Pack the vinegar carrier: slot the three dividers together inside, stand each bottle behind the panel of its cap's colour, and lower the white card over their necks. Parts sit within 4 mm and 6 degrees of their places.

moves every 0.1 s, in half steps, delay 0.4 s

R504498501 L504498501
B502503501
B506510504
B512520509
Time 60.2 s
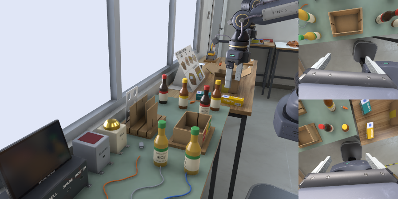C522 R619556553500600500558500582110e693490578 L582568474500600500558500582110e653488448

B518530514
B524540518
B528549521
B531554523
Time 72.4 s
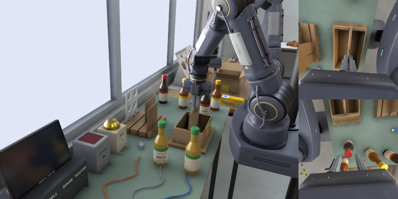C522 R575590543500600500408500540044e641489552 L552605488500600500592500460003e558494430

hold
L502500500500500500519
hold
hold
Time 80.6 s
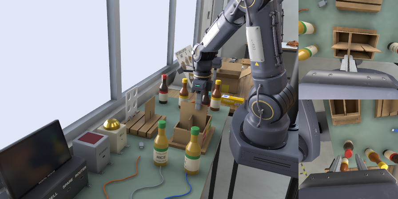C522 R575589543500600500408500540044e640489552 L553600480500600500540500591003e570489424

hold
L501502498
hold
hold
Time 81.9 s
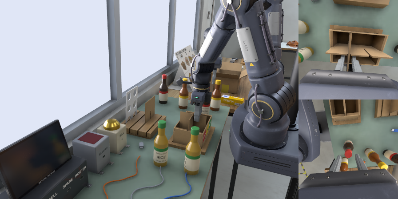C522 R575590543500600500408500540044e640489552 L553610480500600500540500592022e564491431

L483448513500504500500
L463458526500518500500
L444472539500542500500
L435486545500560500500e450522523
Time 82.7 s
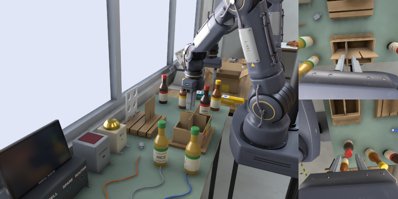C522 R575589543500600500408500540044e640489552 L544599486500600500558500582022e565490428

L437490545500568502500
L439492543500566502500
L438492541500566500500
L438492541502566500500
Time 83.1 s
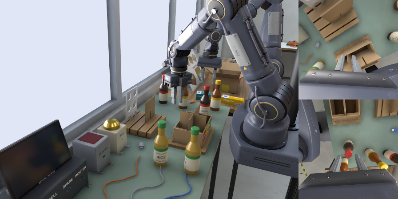C522 R575589543500600500408500540044e640489552 L530597495501600500588500547022e555496432

L441492542502566501500
L440498540500560502500
L437508543500548502500
L449520534500530500500
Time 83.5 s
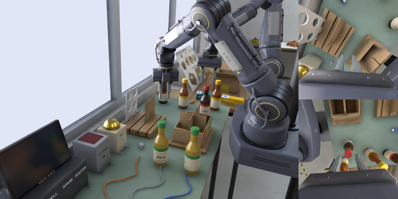C522 R575589543500600500408500540044e641489552 L517596504501600500600499501022e546503438

L470528520
L491524506500504502500
hold
hold
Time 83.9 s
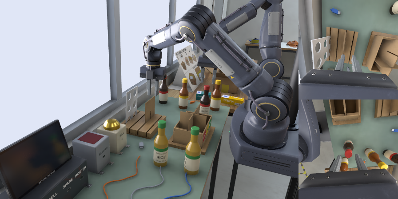C522 R575589543500600500408500540044e641489552 L504596513500600500593500464022e538512444

hold
hold
L500510498
L499520496
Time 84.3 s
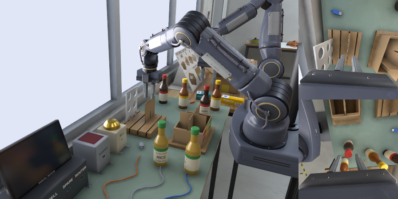C522 R575589543500600500408500540044e641489552 L502600514500600500592500460022e535516448

L499532496
L501536498
L502532500
L502522500500500500478
hold
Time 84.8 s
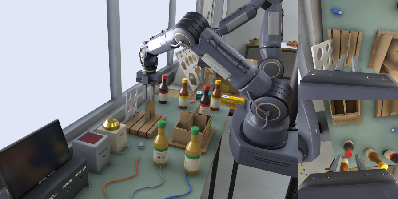C522 R575589543500600500408500540044e641489552 L501603514500600500592500460022e534517448

hold
hold
hold
hold
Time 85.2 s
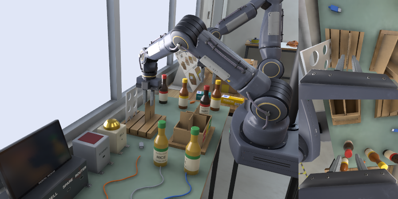C522 R575589543500600500408500540044e641489552 L501609514500600500592500460022e533519449

L502496500
L501480498
L503458497
L511428495
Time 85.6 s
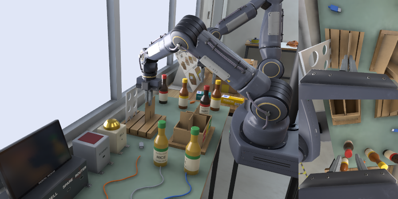C522 R575589543500600500408500540044e641489552 L501609514500600500592500460003e533520449

L523406492500498500500
L544408485500482500500
L560428476500464500500e541450465
L567452473500450500500
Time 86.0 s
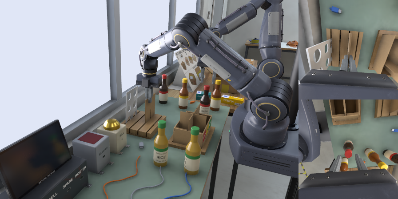C522 R575590543500600500408500540044e641489552 L502604514500600500592500460003e534518448

L568466474500442500500
L568474474500438498500
L568474474500438498500
L568474474500438498500
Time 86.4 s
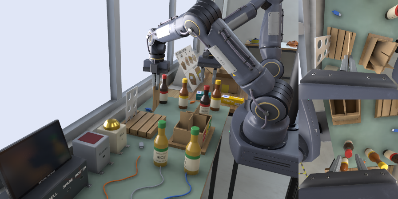C522 R575590543500600500408500540044e641489552 L511587511499600500597501476003e541508443

L568474474500438500500
L570474474500436500500
L570474474500438500500
L570474474500438500500
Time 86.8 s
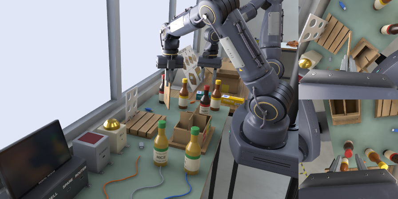C522 R575589543500600500408500540044e641489552 L525582506500600500598500520003e551499437

L570476474500438498500
L568478474500438498500
L567480473500438498500
L566492475500454500500
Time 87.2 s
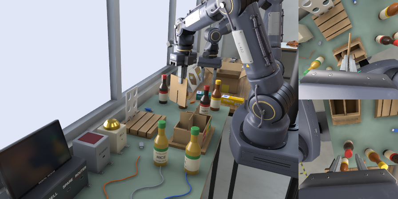C522 R575589543500600500408500540044e641489552 L539577501499600500580501560003e561492431

L559506479500472500500
L538518486
L516522492
L503516497
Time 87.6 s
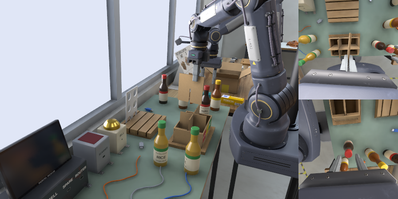C522 R575589543500600500408500540044e641489552 L552572495500600500548500588003e571488425

hold
L502500500
hold
hold
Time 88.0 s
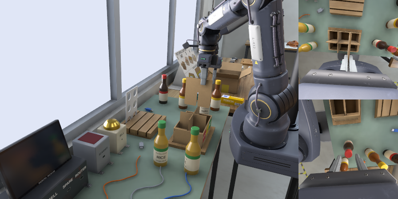C522 R575590543500600500408500540044e640489552 L559576493500600500540500591003e574487422

hold
R501510496 L502508500
R500522494500502502500 L504518501500498500500
R501536496 L502528500
R501542498 L502536500
R500536498 L501550498
R501524498500500500460 L502560500
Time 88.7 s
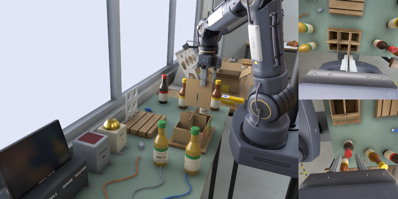C522 R575590543500600500408500540044e640489552 L559577493500600500541500591003e574487423

R502510500500500500460 L501560498
R502502500500500500460 L501556498
L502562500
R501498498500500500463 L502568500
